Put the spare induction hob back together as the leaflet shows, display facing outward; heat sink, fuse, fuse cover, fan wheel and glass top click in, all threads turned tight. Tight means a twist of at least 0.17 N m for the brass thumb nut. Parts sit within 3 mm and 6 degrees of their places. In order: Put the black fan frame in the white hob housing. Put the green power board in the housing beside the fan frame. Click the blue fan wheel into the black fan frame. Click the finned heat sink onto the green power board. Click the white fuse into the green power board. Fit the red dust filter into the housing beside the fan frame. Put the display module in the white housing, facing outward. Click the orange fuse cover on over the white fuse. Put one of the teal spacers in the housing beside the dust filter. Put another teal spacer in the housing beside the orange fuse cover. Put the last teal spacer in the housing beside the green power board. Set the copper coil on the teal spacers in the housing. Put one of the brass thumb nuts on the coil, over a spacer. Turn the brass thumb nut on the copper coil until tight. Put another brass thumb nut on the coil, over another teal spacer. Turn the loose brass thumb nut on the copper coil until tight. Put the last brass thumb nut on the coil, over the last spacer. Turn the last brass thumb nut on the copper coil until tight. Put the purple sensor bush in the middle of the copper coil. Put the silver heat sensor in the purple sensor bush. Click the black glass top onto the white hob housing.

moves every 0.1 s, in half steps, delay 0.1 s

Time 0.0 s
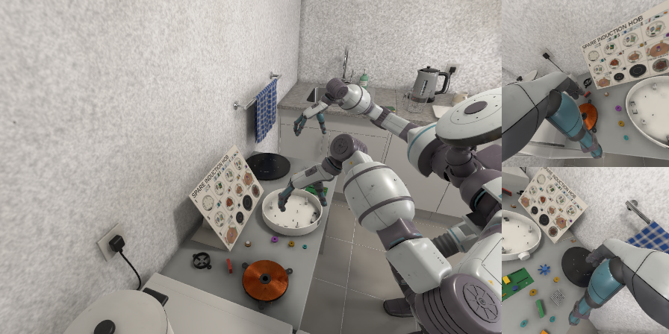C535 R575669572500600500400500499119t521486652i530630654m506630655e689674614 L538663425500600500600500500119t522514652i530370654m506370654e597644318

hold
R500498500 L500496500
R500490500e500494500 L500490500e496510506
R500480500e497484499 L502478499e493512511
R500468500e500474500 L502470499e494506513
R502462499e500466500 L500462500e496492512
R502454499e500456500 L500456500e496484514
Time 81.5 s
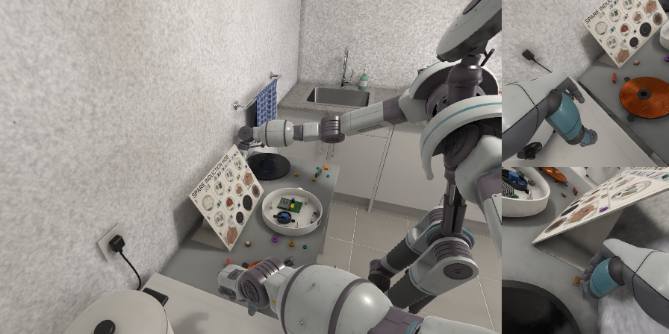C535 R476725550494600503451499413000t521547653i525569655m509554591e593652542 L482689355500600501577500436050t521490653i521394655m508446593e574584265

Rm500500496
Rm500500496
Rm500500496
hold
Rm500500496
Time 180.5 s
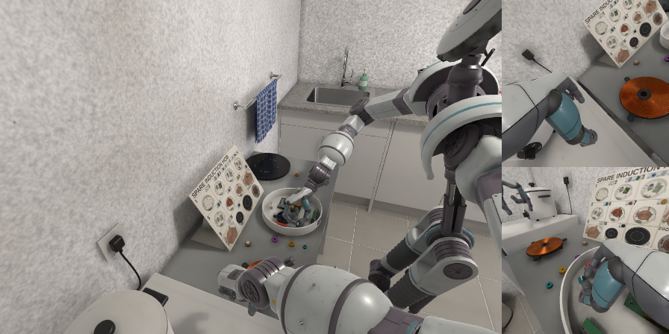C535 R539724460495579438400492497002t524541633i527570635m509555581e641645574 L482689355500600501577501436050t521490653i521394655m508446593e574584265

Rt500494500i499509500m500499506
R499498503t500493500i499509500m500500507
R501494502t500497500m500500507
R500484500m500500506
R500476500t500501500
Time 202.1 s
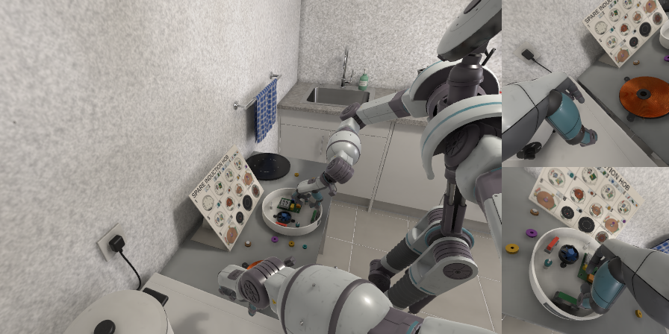C535 R553714478503600507410500543014t524534633i526582635m508554592e627649567 L482690355500600501577500436050t521490653i521394655m508446593e574584265

R489494452502462499500
R489496452500462500500e472484497 L500500500
R487496453500462500500
R488496455500462500500
R488498455500462500500
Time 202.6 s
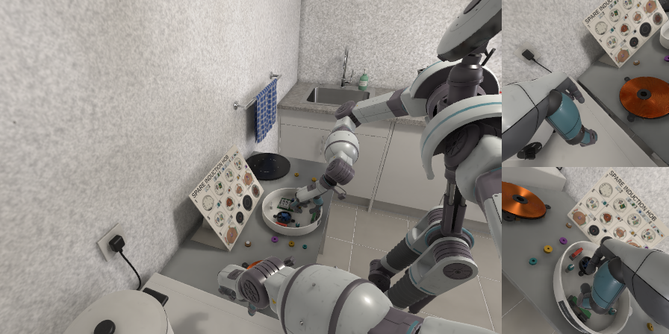C535 R550713465500599510400499509014t524534633i526582635m508554592e620646565 L482689355500600501577500436050t521490653i521394655m508446593e574584265

R488498455500460500500e472480497
R489500457501460502500e470478497
R489500457501462502500
R490504454500462500500
R491504451500462500500
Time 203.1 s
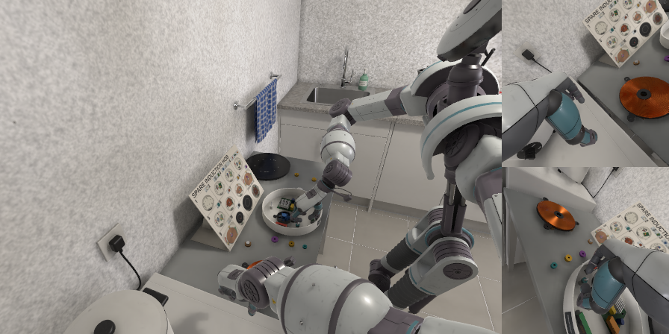C535 R547713454496599512403499475014t524534633i526582635m508554592e612642564 L482689355500600501577500436050t521490653i521394655m508446593e574584265

R491506451500462500500
R492510451500462500500e460482486
R494512450501462502500e459480484
R496514453501464502500
R498514459500470500500
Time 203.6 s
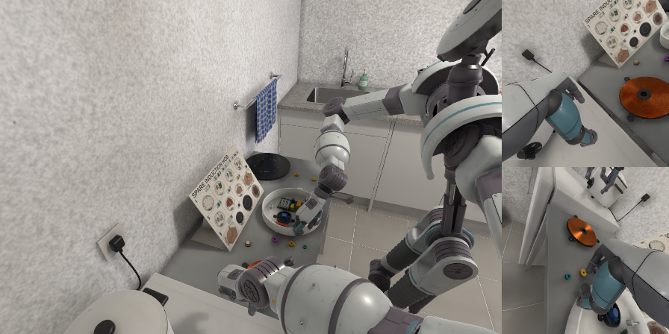C535 R545715441491599511418499443014t524534633i526582635m508554592e602638560 L482689355500600501577500436050t521490653i521394655m508446593e574584265

R501510469500478500500
R500506480500486500500
R500502491498492501500
hold
hold
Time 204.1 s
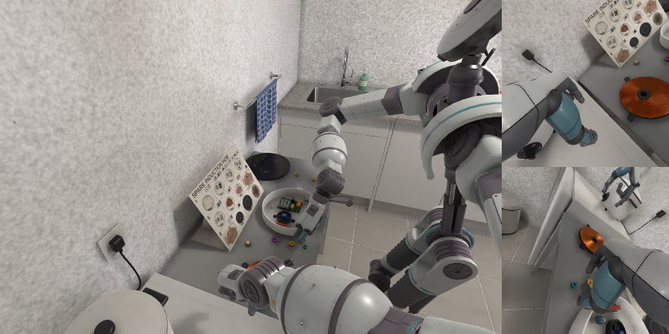C535 R544717435489599510427499432014t524534633i526582635m508554592e597636556 L482689355500600501577500436050t521490653i521394655m508446593e574584265

hold
hold
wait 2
R497516499
R492532497
R494546496e499520487
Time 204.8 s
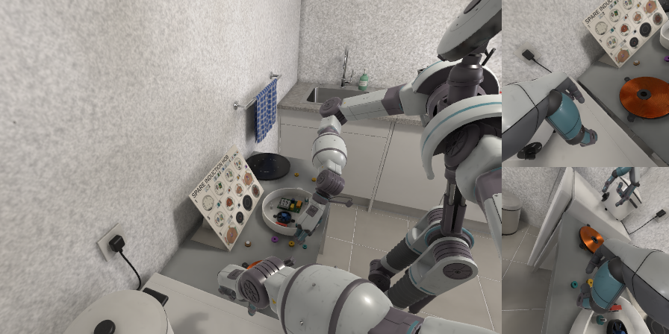C535 R544719435489599510427499432014t524534633i526582635m508554592e597637557 L482689355500600501577501436050t521490653i521394655m508446593e574584265

R496546497502500499500
R498542501
R500534500
R500524500
R502516499
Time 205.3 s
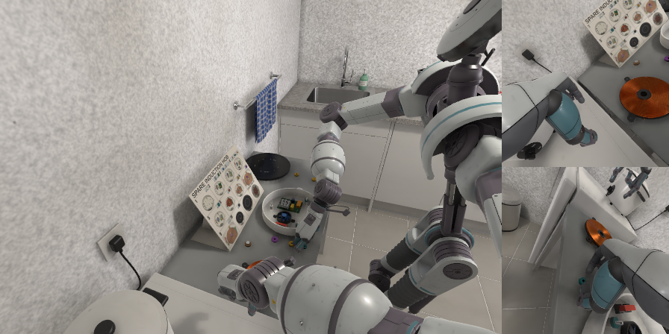C535 R543729435490599511427500432014t524534633i526582635m508554592e597642554 L482689355500600501577500436050t521490653i521394655m508446593e574584265

R500508500
hold
hold
hold
Rt500503500i500497500
Rt500505500i500495500
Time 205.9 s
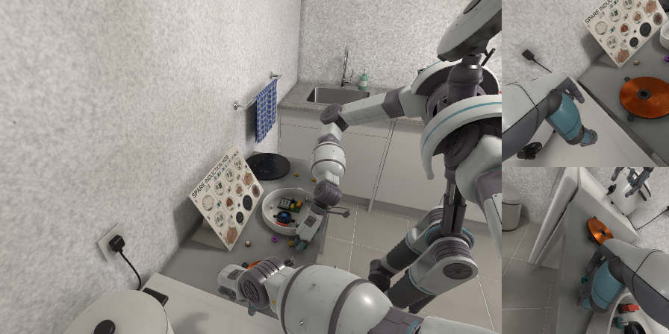C535 R543731434490599511427500432014t524534633i526582635m508554592e598644553 L482689355500600501577500436050t521490653i521394655m508446593e574584265

hold
Ri501495500
Ri501495500
Rt500501500i501495500
Rt500502500i500495500
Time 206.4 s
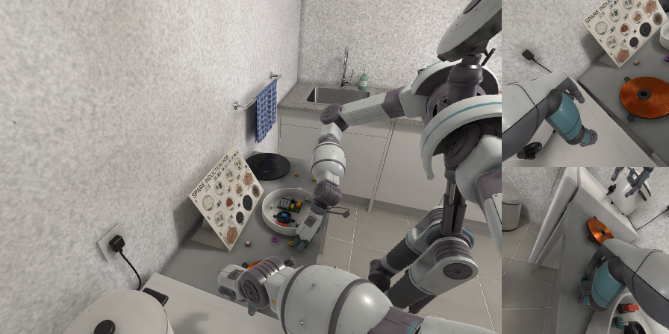C535 R543731434490599511427500432005t524539633i527574635m508554592e598644553 L482689355500600501577500436050t521490653i521394655m508446593e574584265

Rt500504500i500495500
Rt500500499i500500499
Rt500502498i500498498m500500498
Rm500499496
Rt501503499i501497499
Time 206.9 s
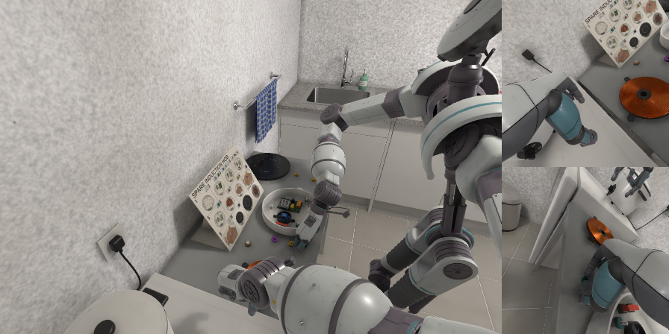C535 R543731434490599511427500432002t524540633i527572635m508554591e598644553 L482689355500600501577500436050t521490653i521394655m508446593e574584265

Ri500498500m500500496
Rt500502500m500500496
hold
Rm500501498
hold
R498500501
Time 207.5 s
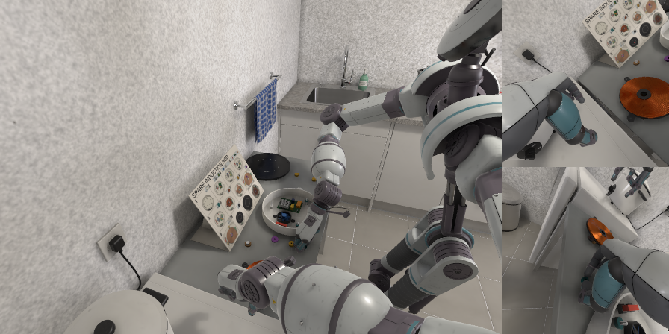C535 R543731434490599511427500432002t524540633i527571635m509554585e598643553 L482689355500600501577500436050t521490653i521394655m508446593e574584265

R498496501
R498490501
R500484500t501503499
R500474500
R500464500
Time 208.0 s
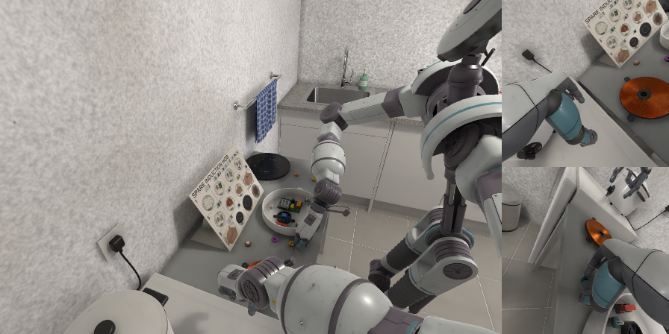C535 R543728435490599511427500432002t524540633i527572635m509555584e598643554 L482689355500600501577501436050t521490653i521394655m508446593e574584265

R497454504e490470511
R493452512e490460516
R482452528e496450524
R470456549499498498500e505440535
R458464570499496498500e511432543
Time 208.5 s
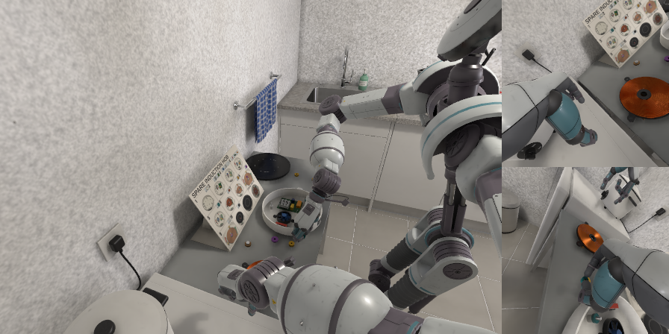C535 R541717438489599511427500432002t524541633i527572635m509555584e596635557 L482689355500600501577501436050t521490653i521394655m508446593e574584265

R452474586501496497500
R451484594502496499500
R450490596500496500500
R451496598500494500500e522436534
R452500600e515432528
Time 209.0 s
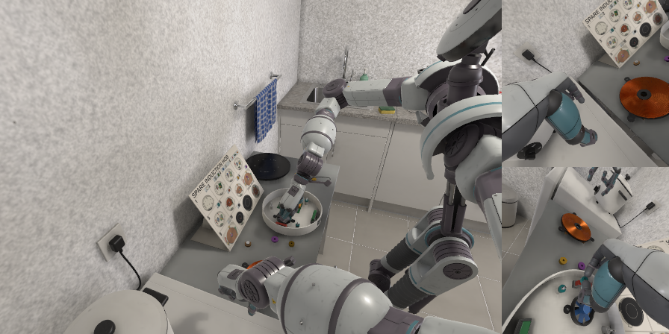C535 R529711461489599511430500429002t524541633i527572635m509555584e602618568 L482689355500600501577501436050t521490653i521394655m508446593e574584265

R453500597501496497500i501497498e510434522
R455502596501496497500t500503499e508440516
R457500588502496499500i501497499e501442511
R464500579502496499500m500500499e496446506
R473504561i500496499e492458502
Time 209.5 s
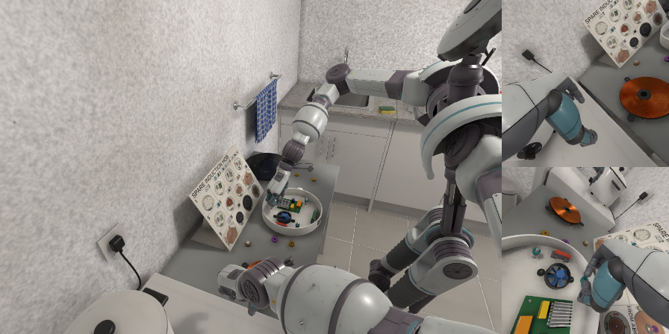C535 R517711485489599511433501426002t524541633i528571635m509555584e605602574 L482689355500600501577500436050t521490653i521394655m508446593e574584265

R479508545t500502499i500497499e493472499
R488516526500498500500e492490497
R496520511m500500501
R499518503
hold
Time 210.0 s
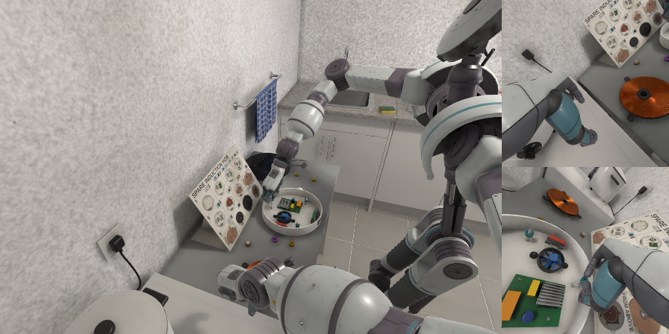C535 R514715493490599511434501425002t524541633i527571636m509555584e603597574 L482689355500600501577500436050t521490653i521394655m508446593e574584265

hold
hold
hold
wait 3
R500502500496500495500e491490495
R498504501489500492500e485480492
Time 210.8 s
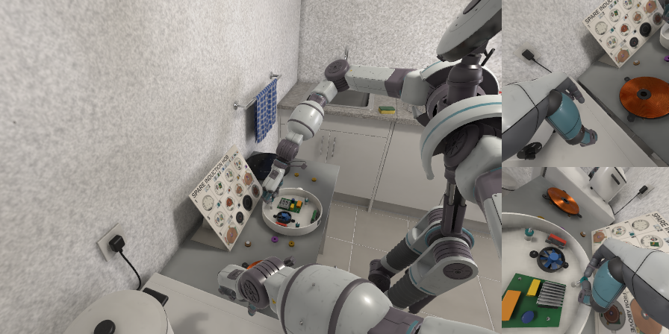C535 R514715493489599511434501425002t524541633i527571636m509555584e603598573 L482689355500600501577500436050t521490653i521394655m508446593e574584265

R495502503484500490500e485480492
R493504503481502489500e496502497
R495504503481502489500
R496504502485500492500
R499500503491500495500
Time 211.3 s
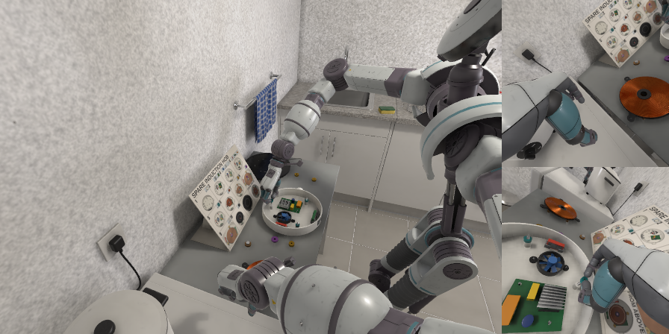C535 R513716492498600498434497425002t524541633i527571636m509555584e601597572 L482690355500600501577500436050t521490653i521394655m508446593e574584265

hold
hold
R499500498
hold
hold
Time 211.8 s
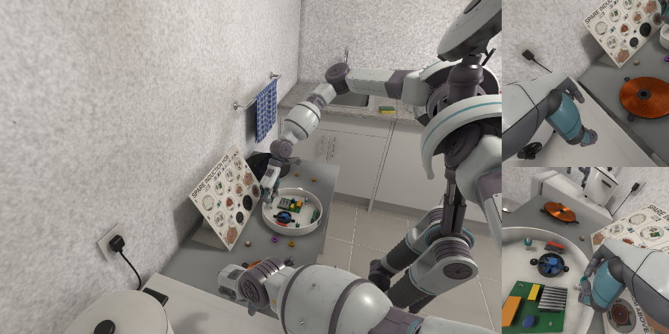C535 R513716492500600494434496425002t524541633i527571636m509555584e604601573 L482689355500600501577501436050t521490653i521394655m508446593e574584265

hold
hold
hold
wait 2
R500502500
R500504500
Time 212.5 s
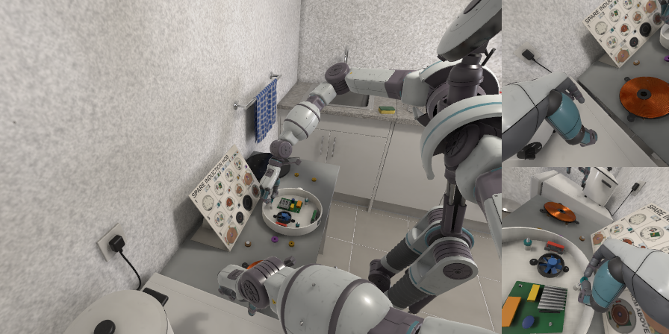C535 R513716492500600494434496425002t524541633i527571636m509555584e604601573 L482689355500600501577500436050t521490653i521394655m508446593e574584265

R500504500
R500504500
hold
R500504500
hold
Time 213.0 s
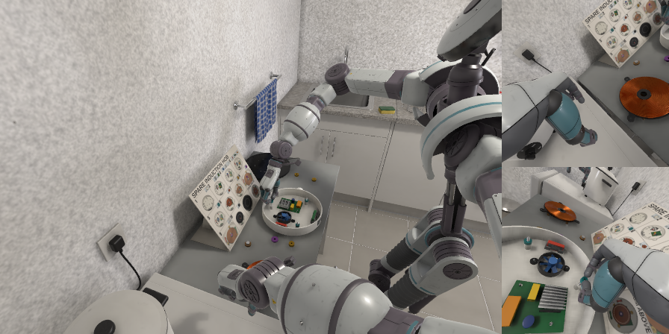C535 R513717493500600494434496425002t524541633i527571636m509555584e604602573 L482689355500600501577500436050t521490653i521394655m508446593e574584265

R500504500
hold
R500506500
R500508500
R502512499
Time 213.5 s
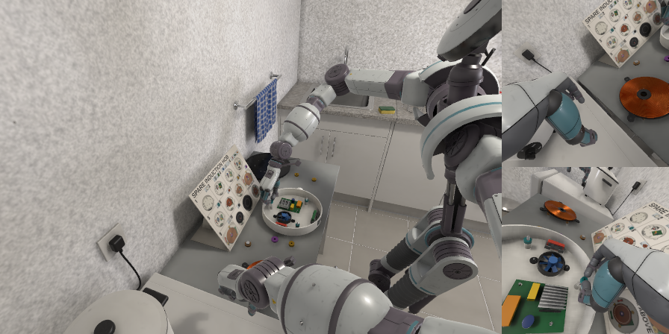C535 R513718493500600494434496425002t524541633i527571636m509555584e603603573 L482689355500600501577501436050t521490653i521394655m508446593e574584265

R500512500
R500512500
R500512500
R500510500
R500508500
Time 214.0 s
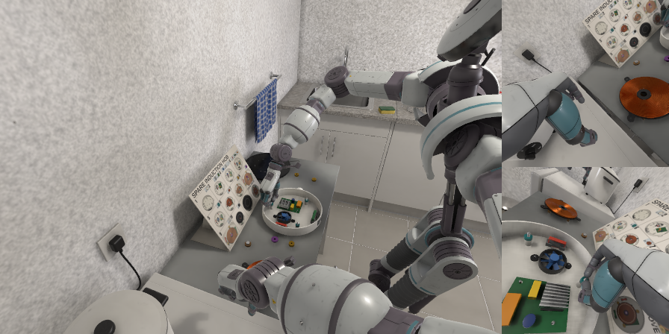C535 R513721492500600494434496425002t524541633i527571636m509555584e603605573 L482689355500600501577500436050t521490653i521394655m508446593e574584265

R500506500
R500506500
R500506500
R500508500
hold
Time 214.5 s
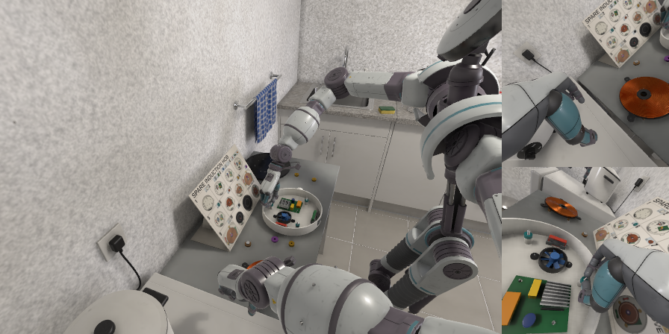C535 R513723493500600494434495425002t524540633i527571636m509555584e603606572 L482689355500600501577501436050t521490653i521394655m508446593e574584265

R500498500
hold
R500500500
hold
hold
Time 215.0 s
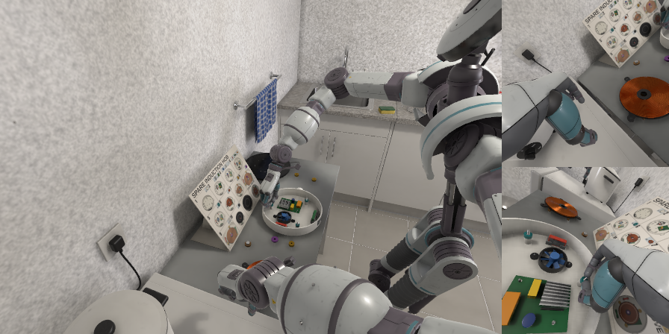C535 R513723493500600494434496425002t524540633i527571636m509555584e603606572 L482689355500600501577500436050t521490653i521394655m508446593e574584265

hold
R500498500t500501500i500499499
Rt500499500i500499500
Ri500501500
Rt500499500
Rt500499500i500502500
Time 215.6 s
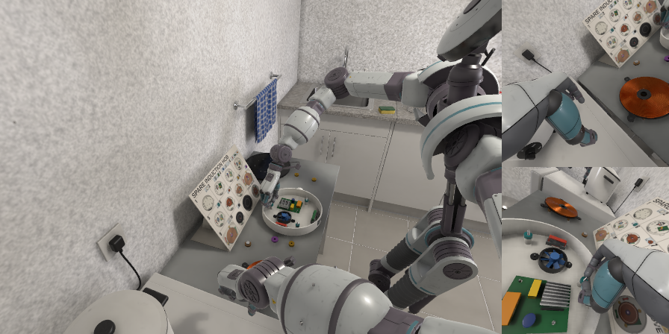C535 R513722493500600494434496425003t524539633i527571636m509555584e603606572 L482689355500600501577500436050t521490653i521394655m508446593e574584265

Rt500496500i499507500m500500504
R500498500t500493500i499509500m500499506
R500492500t500496500m500500506
R500478500t500499500m500500504
R500466500t500501500
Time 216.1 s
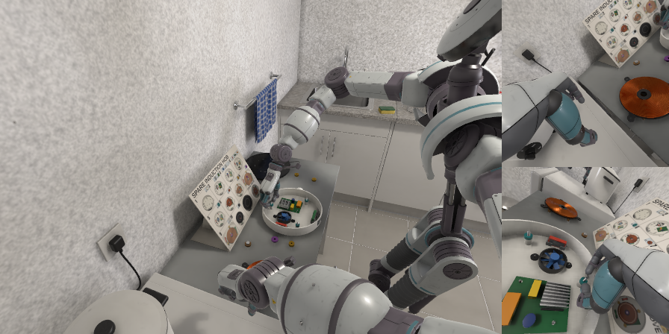C535 R513721493500600494434496425013t524534633i526580636m509554591e603606573 L482689355500600501577500436050t521490653i521394655m508446593e574584265

R500460500
R500464500m500500501
R500480500
R498492501
Re495496498
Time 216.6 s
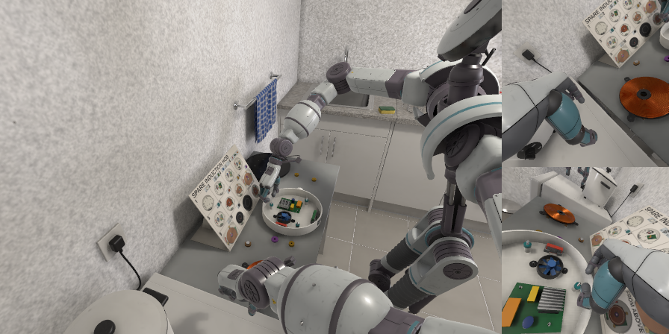C535 R513714493500600494434496425012t524535633i526581636m509554593e605601574 L482689355500600501577501436050t521490653i521394655m508446593e574584265

hold
hold
hold
Rt501497505i499506506
Rt500484516i496520517
Rt500469519i496537517
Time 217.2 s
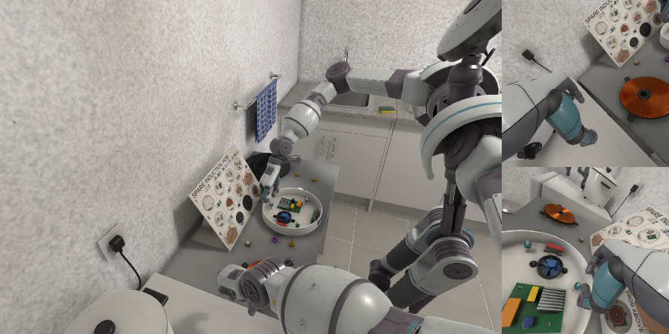C535 R513714493500600494434496425017t524533637i525585641m509554593e604600574 L482689355500600501577501436050t521490653i521394655m508446593e574584265

Rt501462513i498535509
Rt499470503i499525500
Rt497484498i500511498
Rt497493498
hold
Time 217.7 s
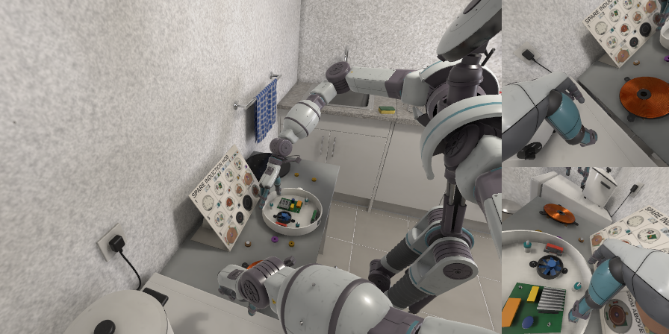C535 R513714493500600494434496425081t523490653i521628653m509554593e604600574 L482689355500600501577500436050t521490653i521394655m508446593e574584265

hold
R492496479502496499500t500508501i500496501
R481490456502490499500t500512501i500493501
R468484427502484499500t500513501i500491501e445502464
R460482406502480499500t500511500i500493499e431502451
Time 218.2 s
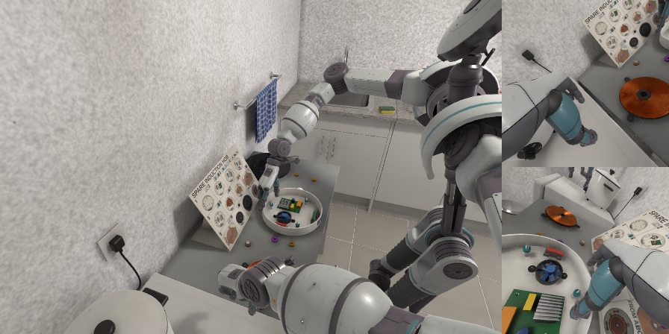C535 R511712487501600494438496422070t522496653i522619656m509554593e601600572 L482689355500600501577500436050t521490653i521394655m508446593e574584265

R456480392503476501500t500506500i500496498e424504441
R459480389503476501500t500506500i500497498e424508436
R462484390503476501500e427510433
R462486390503476501500i500497500e429514429
R462488390502476504500t500502500m500500499e434516425
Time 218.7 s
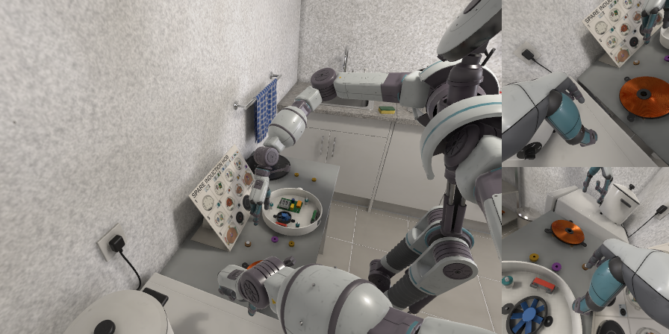C535 R501708462502600497453498412056t522506653i522612655m509554593e583602557 L482689355500600501577500436050t521490653i521394655m508446593e574584265

R462490390502478504500t500506500i500494500m500500496e436518420
R462492390503478501500t500501500i500498500m500500501e438520414
R462494390503480501500t500499500m500500502e441522411
R465494397501480502500e449520414
R469492411502482504500e459516422
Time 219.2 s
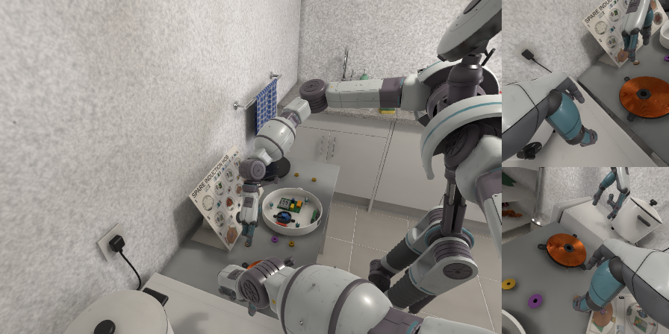C535 R492706434502600499472500404051t522509653i522607655m509554593e566607536 L482689355500600501577500436050t521490653i521394655m508446593e574584265

R478496435501488502500e470512441
R487498458501492502500
R493500481
R497498495
hold
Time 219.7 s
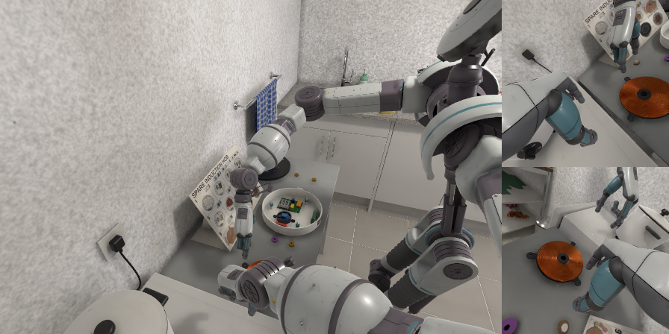C535 R486705419500600500483500402052t522508653i522608655m509554593e559610522 L482689355500600501577500436050t521490653i521394655m508446593e574584265

hold
hold
hold
hold
R517508490
R535516477
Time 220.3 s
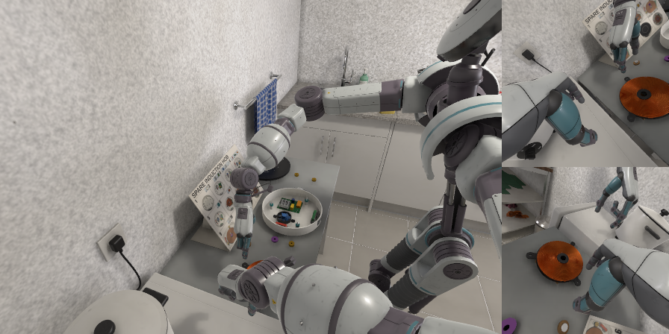C535 R487705419500600500482500402052t522508653i522608655m509554593e559610522 L482689355500600501577500436050t521490653i521394655m508446593e574584265

R554526464e499496498
R558528459498502501500e495490494
R558528459
R551528467
R535534477
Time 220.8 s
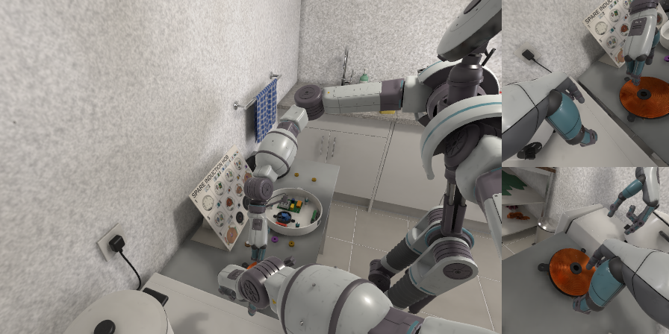C535 R499711410500600500481500402052t522508653i522608655m509554593e558609521 L482689355500600501577501436050t521490653i521394655m508446593e574584265

R523542487
R510544493e500524487
R504540498
R498530501
R502524499
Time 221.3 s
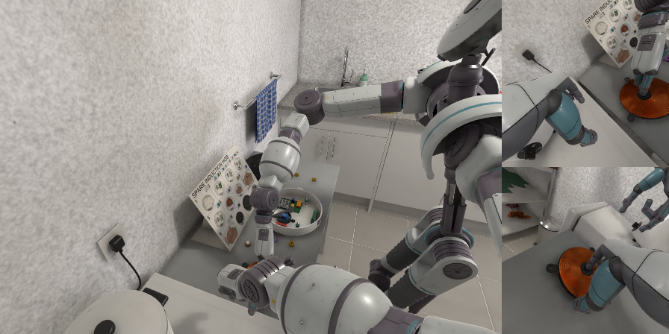C535 R504721407500600500481500402052t522508653i522608655m509554593e558613518 L481689355500600501577501436050t521490653i521394655m508446593e574584265

Ri500501500
hold
R500500500
Ri499502500
Rt500502500i500499500
Rt500505500i500496500
hold
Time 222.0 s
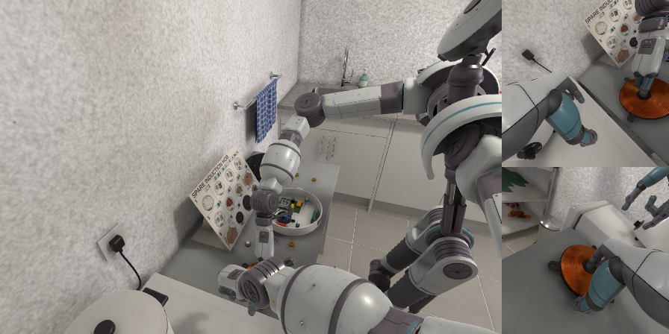C535 R504724407500600500481500402051t522509653i521607655m509554593e558616517 L482689355500600501577500436050t521490653i521394655m508446593e574584265

Rt500505500i500501500
Rt500504500
Rt500499500i500501500
Rt500509500i501489500m500500498
Rt501521498i502477498m500499496
Rt501529495i503470496
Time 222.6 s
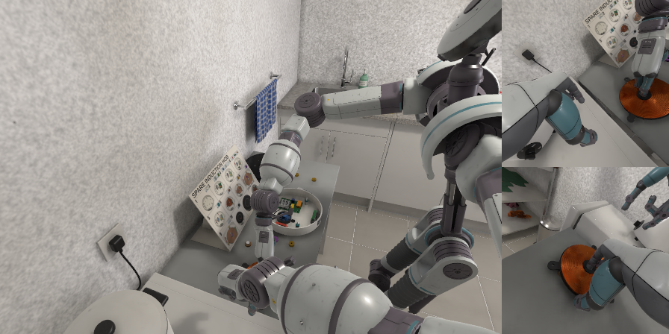C535 R504723407500600500481500402044t522515653i522604655m509554592e558616517 L482689355500600501577500436050t521490653i521394655m508446593e574584265

Rm500500496
Rt502530494i503469495m500500496
Rt502530495m500500496
Rm500500496
Rm500500496
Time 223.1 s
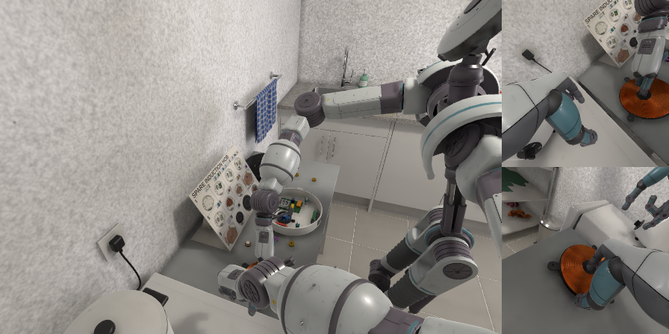C535 R504723407500600500481500402041t521517653i521603655m509554585e558615517 L482689355500600501577500436050t521490653i521394655m508446593e574584265

R500500500
R500494500m500500496
R498488501
R498478501
R500466500m500502499
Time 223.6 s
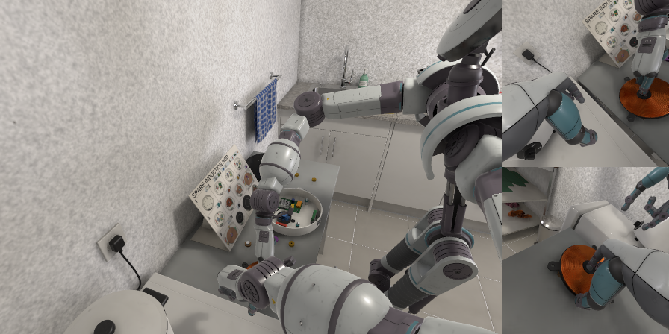C535 R504723407500600500481500402041t521517653i521602655m509554580e558615517 L482689355500600501577500436050t521490653i521394655m508446593e574584265

R501454502e497466512
R505452511
R508456523498498501500
R521470545497494499500
R529478571499492498500e533490566
